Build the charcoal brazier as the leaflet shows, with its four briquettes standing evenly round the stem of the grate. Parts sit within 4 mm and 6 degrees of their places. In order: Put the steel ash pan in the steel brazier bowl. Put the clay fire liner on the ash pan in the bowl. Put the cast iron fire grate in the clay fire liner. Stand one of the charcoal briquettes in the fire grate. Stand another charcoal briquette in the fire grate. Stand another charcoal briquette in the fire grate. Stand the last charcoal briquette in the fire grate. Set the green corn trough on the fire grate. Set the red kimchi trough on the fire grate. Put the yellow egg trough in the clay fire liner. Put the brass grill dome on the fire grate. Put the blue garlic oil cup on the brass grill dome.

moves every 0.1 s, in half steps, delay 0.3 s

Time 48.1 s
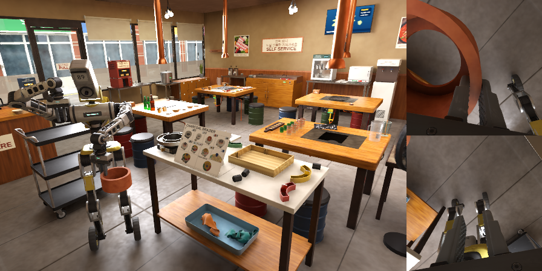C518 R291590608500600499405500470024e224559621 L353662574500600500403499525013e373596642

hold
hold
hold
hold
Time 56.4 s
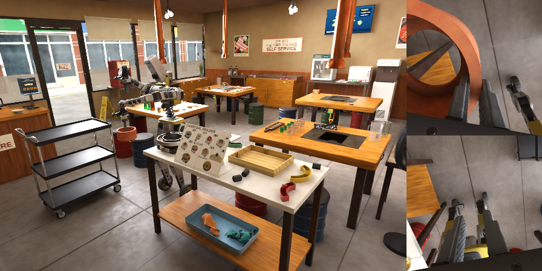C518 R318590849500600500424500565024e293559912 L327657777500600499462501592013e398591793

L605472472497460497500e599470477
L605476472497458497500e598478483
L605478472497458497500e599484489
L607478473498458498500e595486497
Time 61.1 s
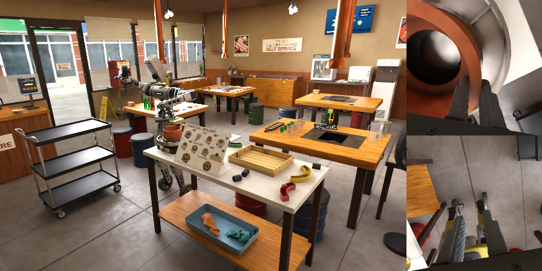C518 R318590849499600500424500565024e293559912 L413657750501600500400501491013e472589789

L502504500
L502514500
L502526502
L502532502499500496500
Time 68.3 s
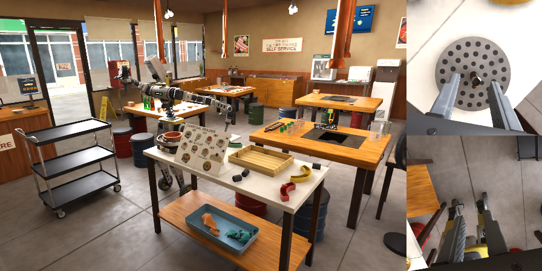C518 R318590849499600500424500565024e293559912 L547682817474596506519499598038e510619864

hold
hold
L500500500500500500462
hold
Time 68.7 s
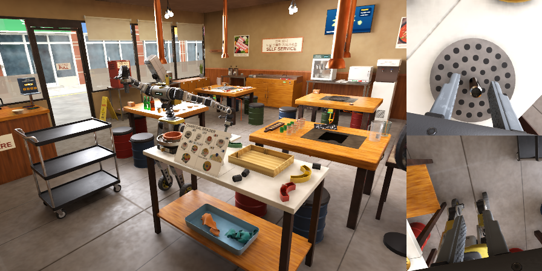C518 R318590849499600500424500565024e293559912 L546687817474596505519500598038e509622865

hold
hold
hold
hold
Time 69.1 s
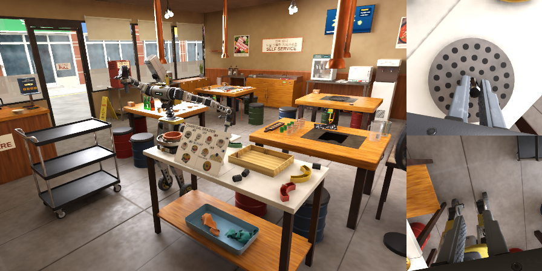C518 R318590849499600500424500565024e293559912 L546687817474597505519500598013e509622865

L500486500
L498470500
L489452493
L472440488500498500500e506468520
L445438473500494500500e506450528
L419444461500492500500e508424526
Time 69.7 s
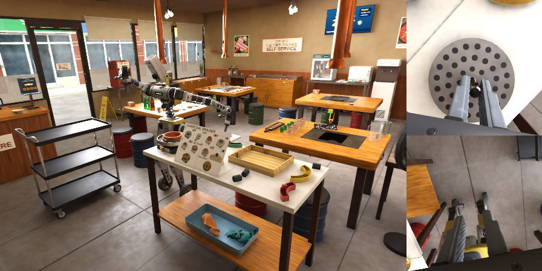C518 R318590849499600500424500565024e293559912 L545682817474597505519500598013e510619866

L399452457500492502500e508406518
L390458459500490502500e506414508
Re500500498 L386462460500488502500e502442500
L386462460500488502500
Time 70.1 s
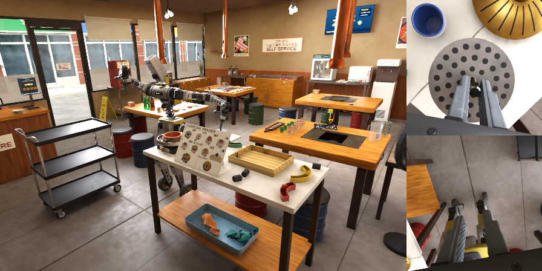C518 R318590849499600500424500565024e293559912 L529670809475597504514500599013e512605871

L388464460500488502500
L388464460500486500500
L386466460500486500500
L386466458500484502500
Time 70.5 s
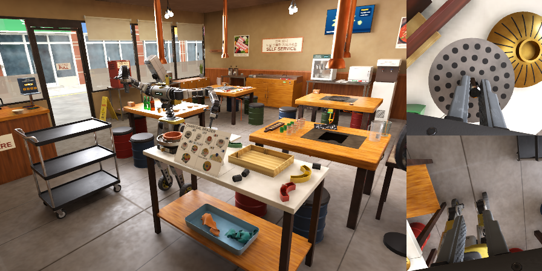C518 R318590849499600500424500565024e293559912 L505663801474597502506500600013e512595871

L390466453500484502500
L393466445500482502500e506498430
L397470438500482500500e503502415
L403472431500482500500e496502401
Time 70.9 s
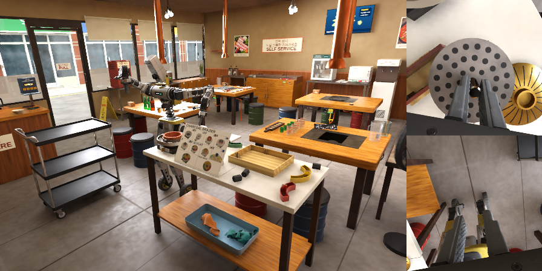C518 R318590849499600500424500565024e293559912 L484656793474597499495500600013e513593865

L407478424500484500500e488506391
L407480420498484502500
L410484418498484502500
L412488419500486500500
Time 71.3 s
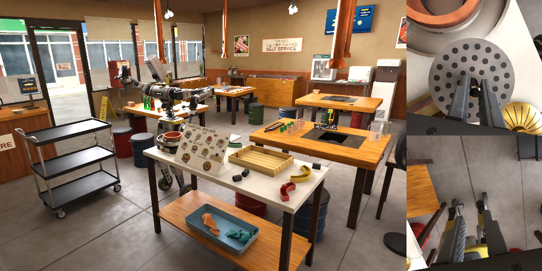C518 R318590849499600500424500565024e293559912 L462651780475597496483499599013e513592847

L417492424500488500500
L426498436498490500500
L444504450498494502500
L459512464500496502500
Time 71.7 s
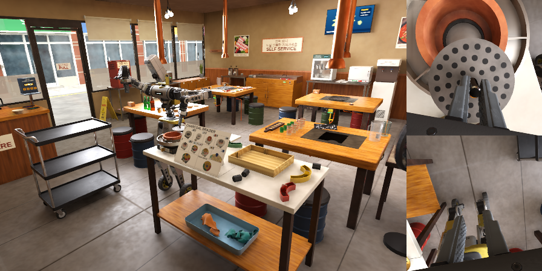C518 R318590849499600500424500565024e293559912 L441648760476597494471499596013e503595817

L478518481
L493520494
L502512500498500500500
hold
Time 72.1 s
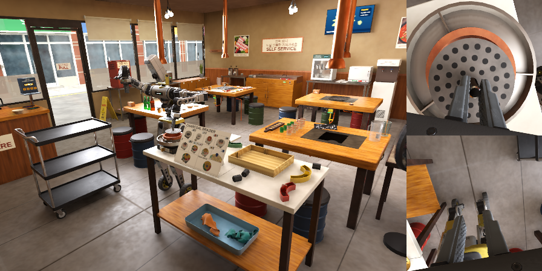C518 R318590849499600500424500565024e293559912 L431650752475597492468499595013e497597808

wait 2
L500500500
L498504500
L496508499500500502500
L496508499
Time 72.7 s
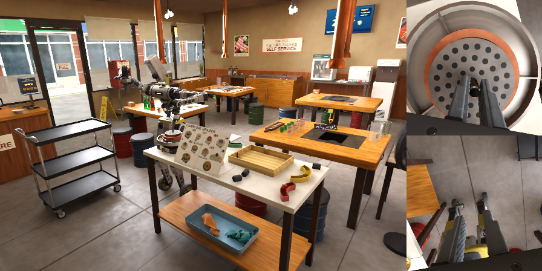C518 R318590849499600500424500565024e293559912 L431653752475597492468500595013e496597807

L498508500
L500508500
L500510502
L500510502
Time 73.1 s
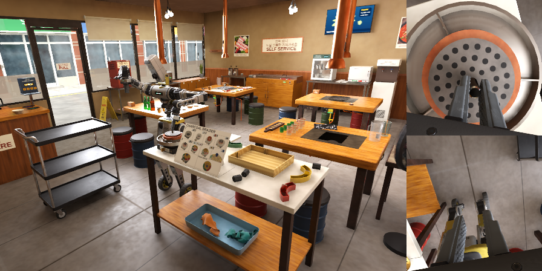C518 R318590849499600500424500565024e293559912 L430655752475596492468500595013e496597807

L500510502
L500506500
hold
hold
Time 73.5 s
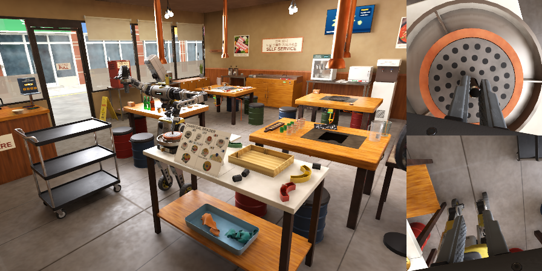C518 R318590849499600500424500565024e293559912 L430657752475596491468500595013e496598807

hold
hold
L500514500
L500530500
L500544502
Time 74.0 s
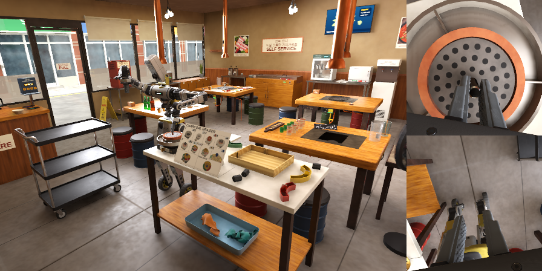C518 R318590849499600500424500565024e293559912 L430658752475596491468500595013e496598807

L500548502
L502544500502498500500
L502538500
L500528500500500500500
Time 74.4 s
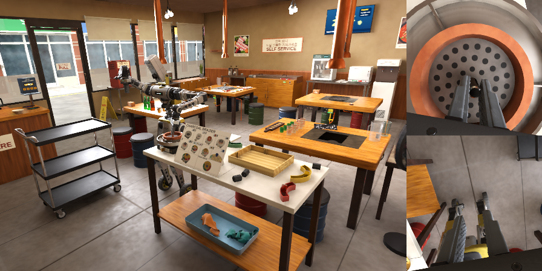C518 R318590849499600500424500565024e293559912 L430667752475596492468500595013e495598805

L500518502
L500506500
hold
hold
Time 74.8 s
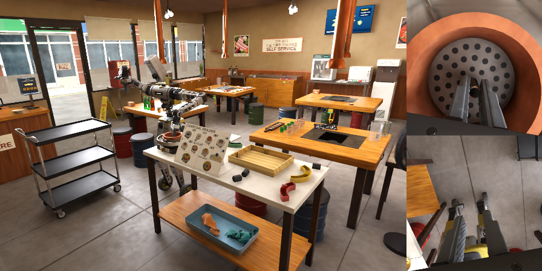C518 R318590849499600500424500565024e293559912 L430674752474596492468499595013e494599804

L502502502500500502515
hold
L500502500502500500500
hold
L498498500
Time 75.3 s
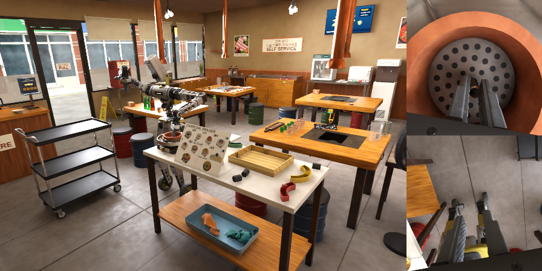C518 R318590849499600500424500565024e293559912 L430674752474596491468500595029e494599805

L500488500
L502472500
L502450500
L500428500
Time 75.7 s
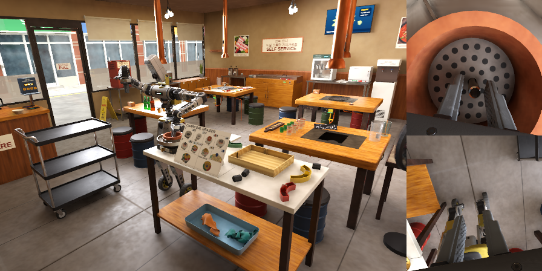C518 R318590849499600500424500565024e293559912 L430674752474596492468499595028e494599804

L498410500
L498398500500500500532
L500400500
L500410500
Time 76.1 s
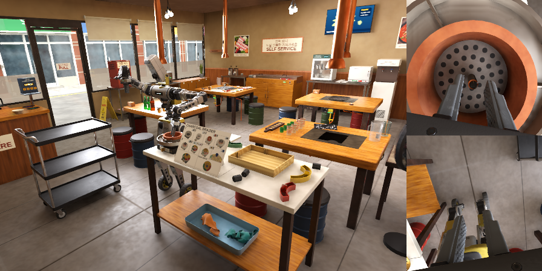C518 R318590849499600500424500565024e293559912 L430664752474596492468499595028e495598806

L500426500
L500442500
L500458500
L498472500
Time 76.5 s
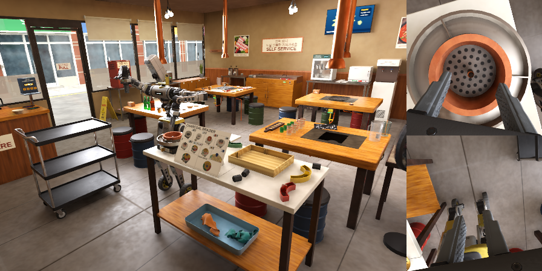C518 R318590849499600500424500565024e293559912 L430643752474596492467499595060e496597807

L500486500
hold
hold
hold
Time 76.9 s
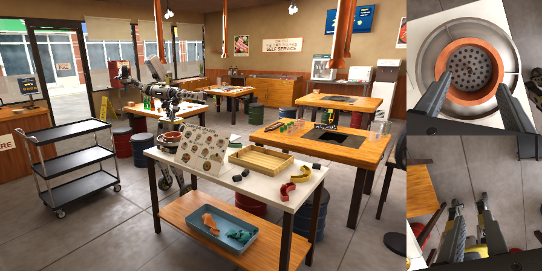C518 R318590849499600500424500565024e293559912 L430633752474596492468499595060e495597806

B502500500
B508500498
B518500497
L497502497 B528500495
B538500493
